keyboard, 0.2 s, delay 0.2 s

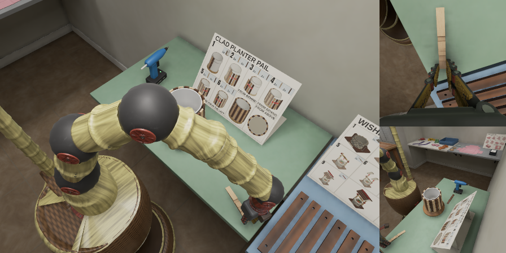R 209 980 260, -1 100 0, 89 1 46, 19. Base. Camera 1001, 0 83 55, 100 0 0

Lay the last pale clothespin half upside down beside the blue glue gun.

> a3 r18 w4 q1 x2
